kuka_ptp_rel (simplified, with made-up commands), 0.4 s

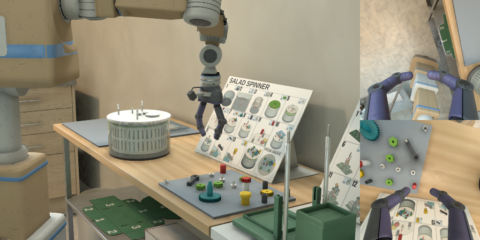R joints 101 100 -120 105 -71 -7 45, 187 -573 136, 0 1 -100, 66 75 1, 42, tips 0 -29 146, 0 29 147. L joints 106 5 -120 62 -72 27 -105, 480 176 252, -2 1 -100, 32 -95 -2, 26, tips 0 22 130, 0 -21 130. Torso joints 637. Base. Camera -1343 -745 500, 96 17 -21, 17 -99 -1

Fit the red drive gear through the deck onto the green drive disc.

R: PTP_REL {A1 -2.56, A2 12.33, A3 -2.09, A4 -13.54, A5 6.54, A6 3.57, A7 -8.37}
R: GRIP(41.8)
L: PTP_REL {A1 -0.21, A2 -0.07, A3 -0.12, A4 -0.23, A5 0.13, A6 -0.01, A7 -0.10}
L: GRIP(27.0)
SET_torso({t1 1.3})
